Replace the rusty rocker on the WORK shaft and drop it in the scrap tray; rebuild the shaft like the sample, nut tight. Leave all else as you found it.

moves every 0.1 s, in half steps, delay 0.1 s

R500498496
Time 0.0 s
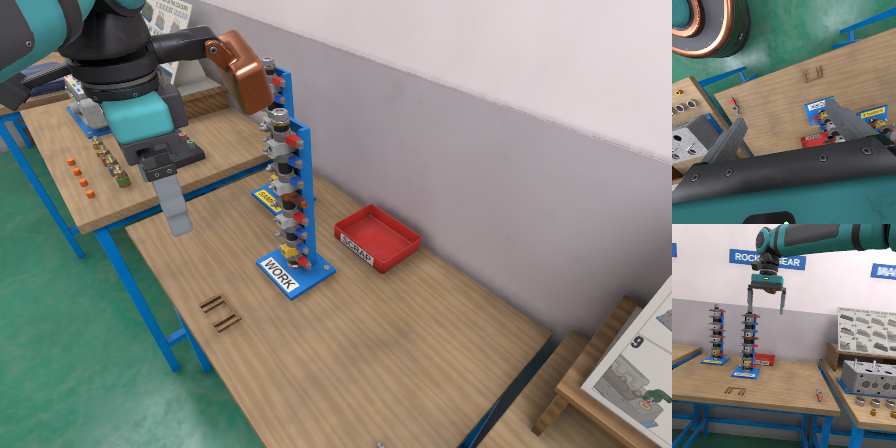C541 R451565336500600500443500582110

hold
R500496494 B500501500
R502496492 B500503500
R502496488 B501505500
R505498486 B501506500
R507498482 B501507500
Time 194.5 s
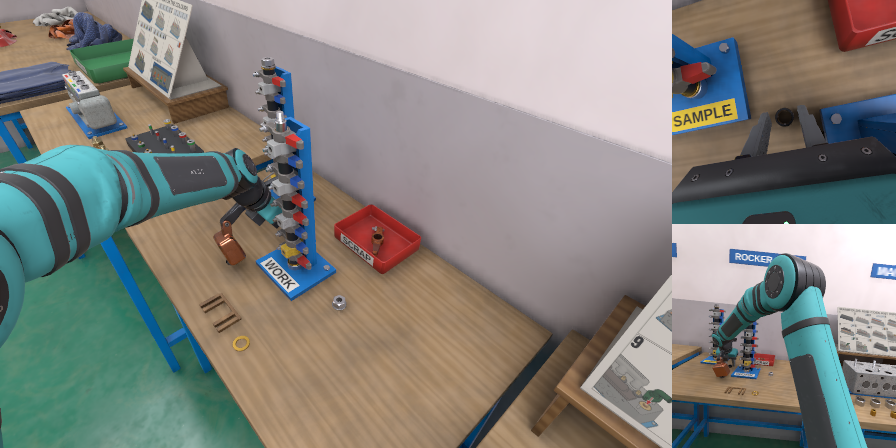C541 R469655429538587532565500424038

hold
hold
hold
R500496498502500500462
hold
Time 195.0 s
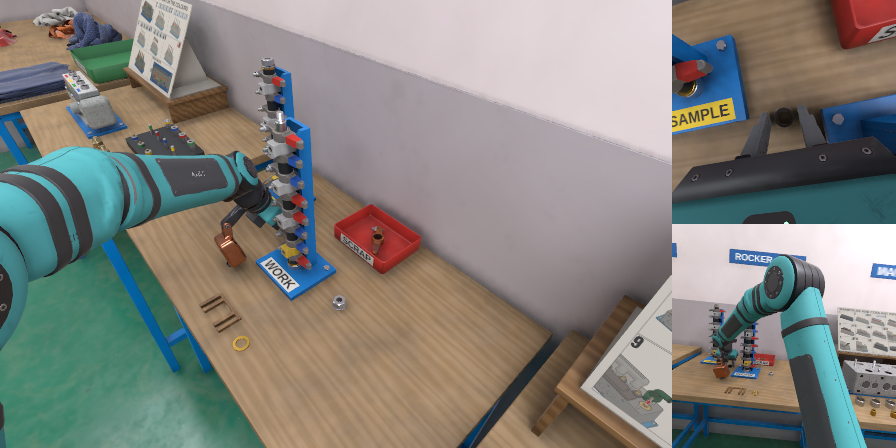C541 R469656429538587532565500424038

hold
hold
R498482498
R498454498
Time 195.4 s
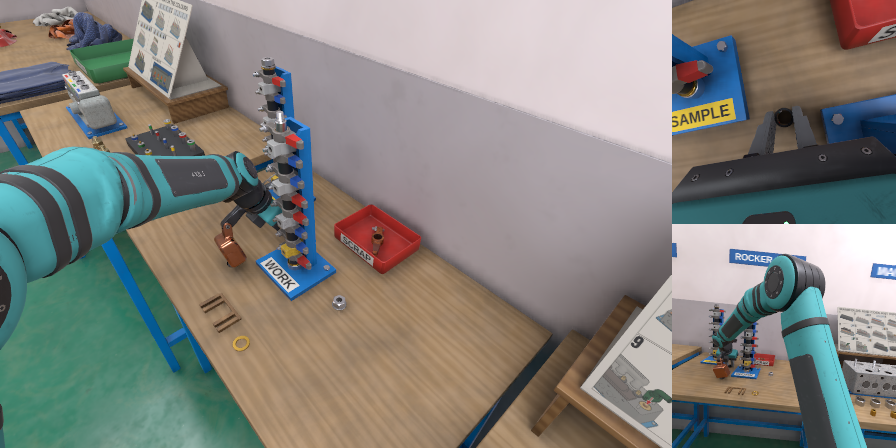C541 R470656429538586533565500424024

R496418498
R494388496
R492372494
R488366494
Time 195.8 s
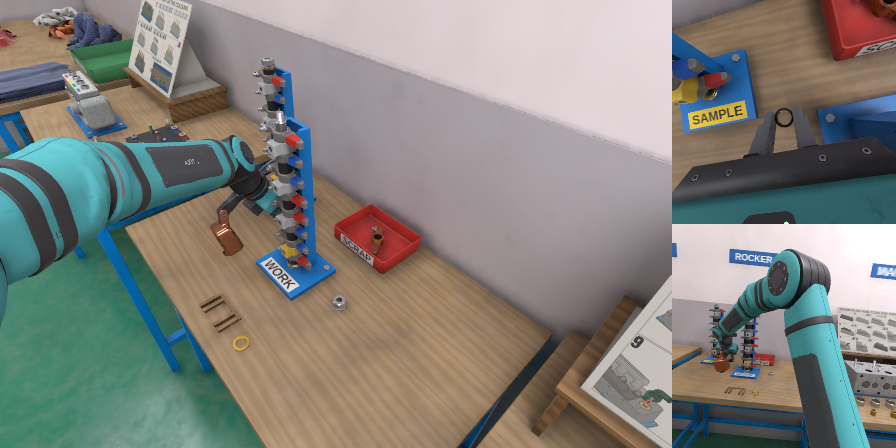C541 R469644429538587533565500424024

R486368493500502500500
R484366493
R486366491
R486364491500500500500
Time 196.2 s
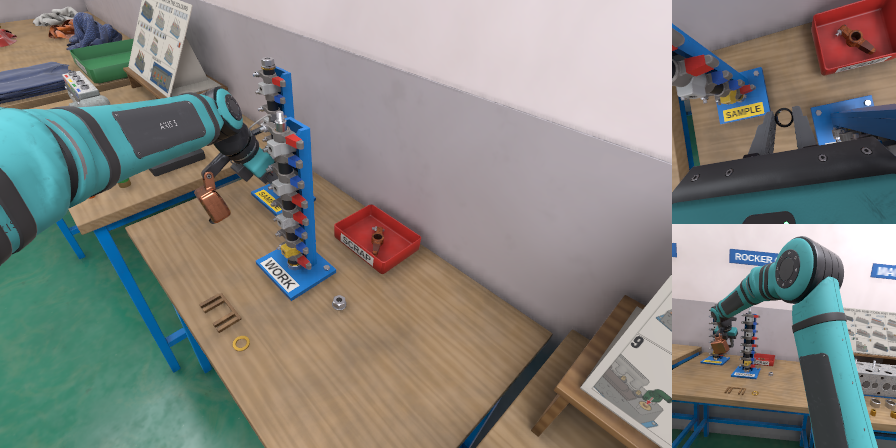C541 R466618428538587532564500423024

R486366491
R486366491
R493368482
R501370468
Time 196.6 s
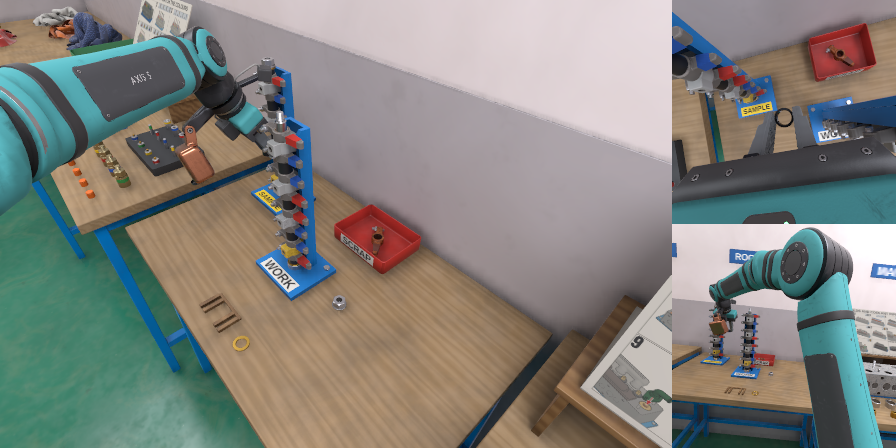C541 R464594427538587532564500423024

R512378448
R525390433
R535402417
R544414408
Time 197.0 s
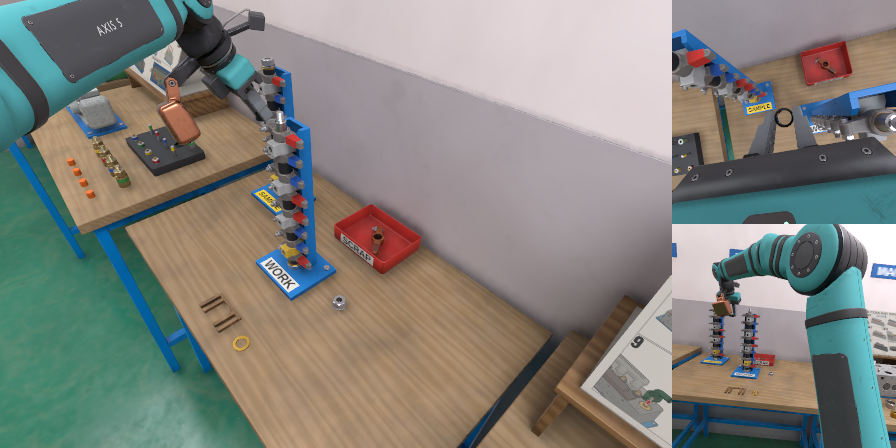C541 R466575419538587532564500424024

R546424404
R546434406
R537456423
R524490451
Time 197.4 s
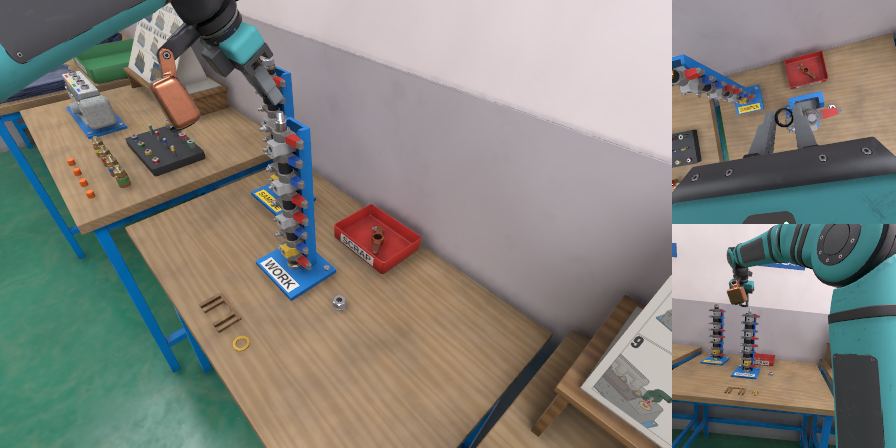C541 R475559401538587533565501424024

R511516476
hold
hold
hold
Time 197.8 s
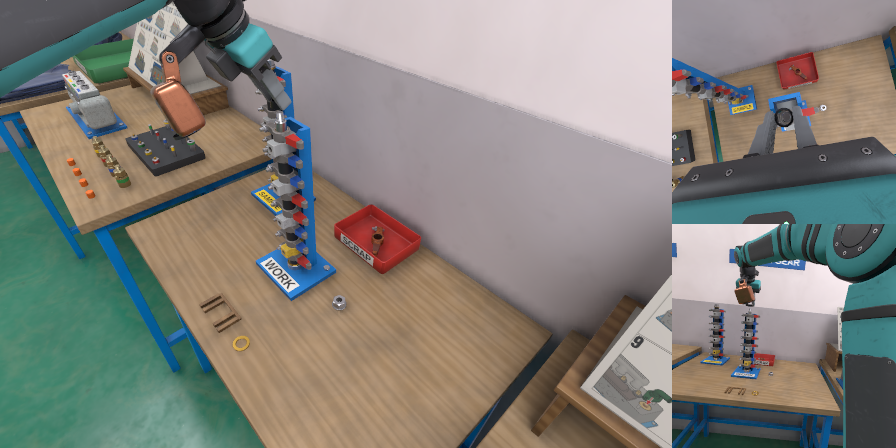C541 R477561397538587532564500423024

hold
hold
R500510496
R500524496
R500538496
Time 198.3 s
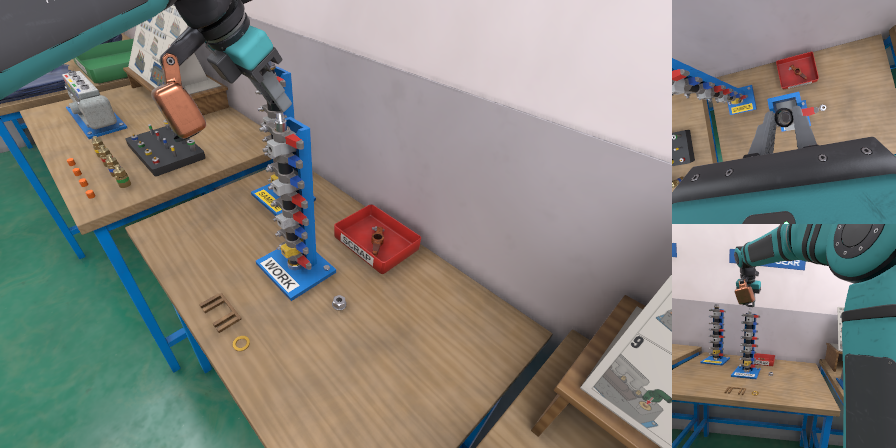C541 R477562396538587532564500423024

R498540496
R498534496
R498524496
hold
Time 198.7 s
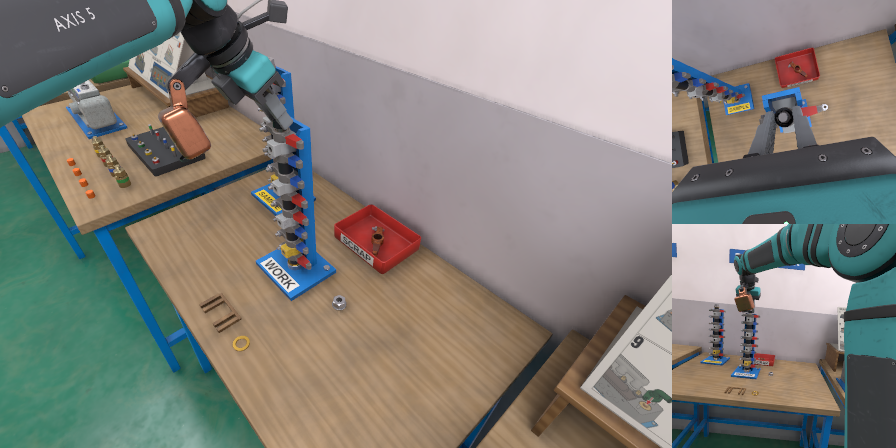C541 R477570396538587532564500423024

R500502496
hold
hold
R500500496500500500515
R500500496500500500513
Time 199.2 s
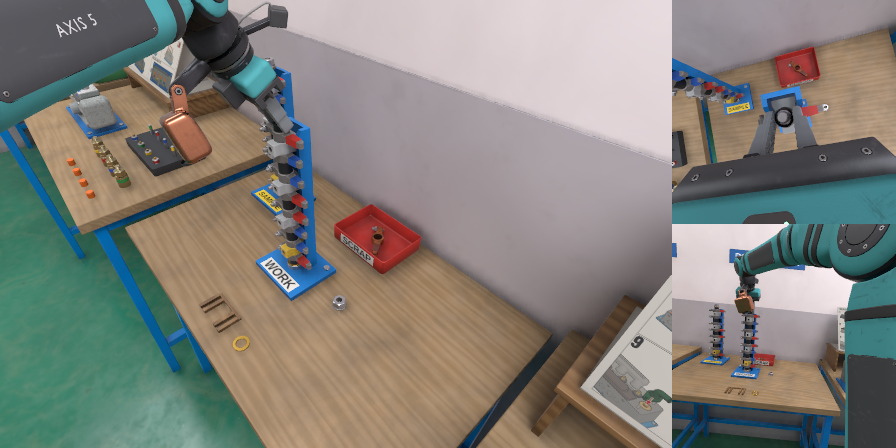C541 R477570396538587532564500423028

hold
hold
R488488488
R469478473
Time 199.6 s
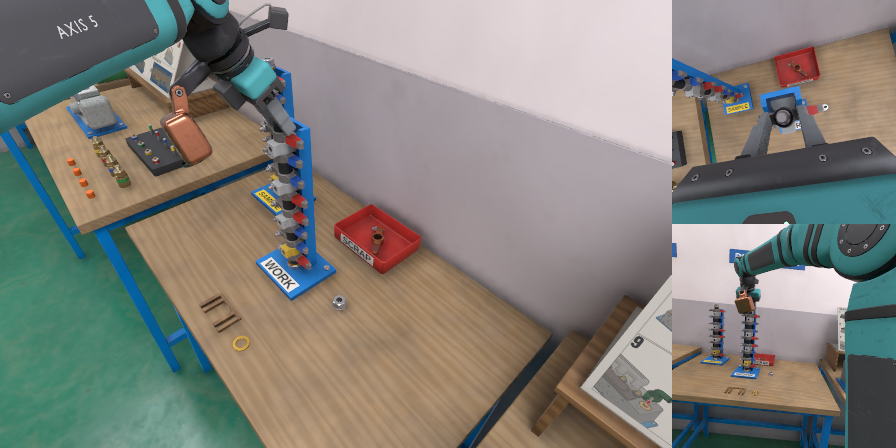C541 R477571396538587532564500423037

R444478450
R425494429498500502500
R425530421496498506500
R445570424492498512500
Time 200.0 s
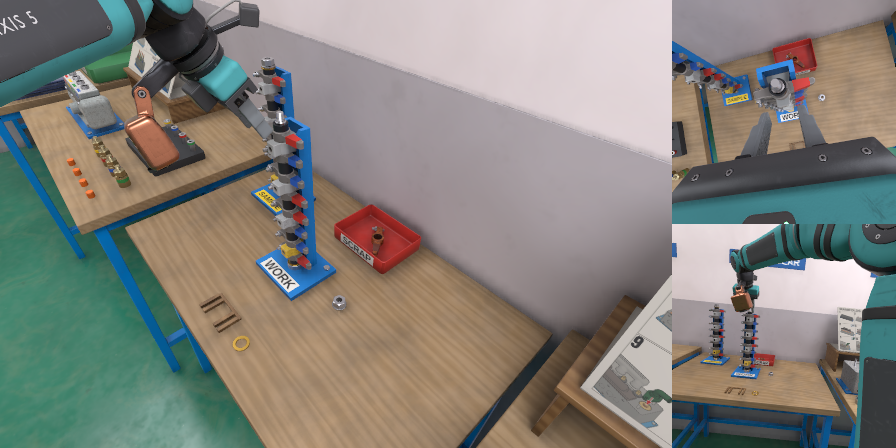C541 R465570385537587532564500424037

R467602433487500516503
R483618437483500519500
R487620437483500519505
R487618437483498519500
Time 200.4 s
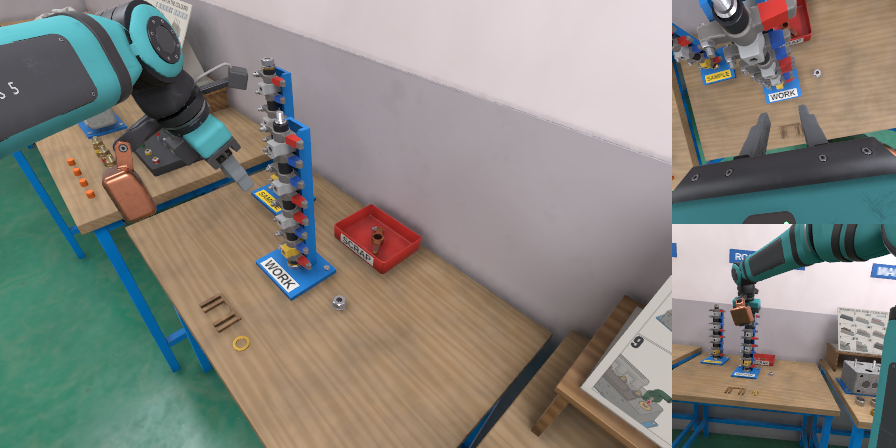C541 R461587375529592525565500424044

R485618437483500519500
R486620439483500519500
R486620439483500519500
R487618437483500519500
